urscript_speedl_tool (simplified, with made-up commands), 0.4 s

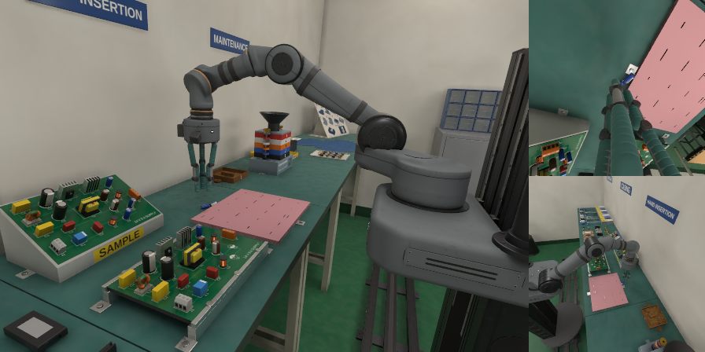R -169 290 845, 1 100 -2, 73 0 68, 21. Base. Camera 353, 1 28 96, 100 -5 0

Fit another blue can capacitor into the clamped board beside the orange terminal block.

speedl(in_tool([0.007, 0.004, 0.018, 0.00, 0.01, 0.04]), a=5)
rq_move(213)
set_base([0.000, 0.000, 0.000])
